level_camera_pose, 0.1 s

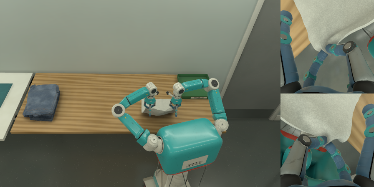R 332 1376 1213, 1 100 0, 100 -1 4, 0, tips 0 -8 121, 75 0 121, 0 4 118, -83 0 119. L 129 1374 1205, 0 100 0, 100 0 4, 0, tips 0 5 119, 75 0 122, 0 -7 119, -76 0 122. Base. Camera 1643, 3 71 70, 100 -4 0
R583844553501600500600499504000t500500500i500500500m500500500r500500500 L532844551500600500600500504000t500500500i500500500m500500500r500500500 B500500500

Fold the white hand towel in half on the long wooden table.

R583843553t500524480m500470470r498500498 L532843551t500479482m500531470
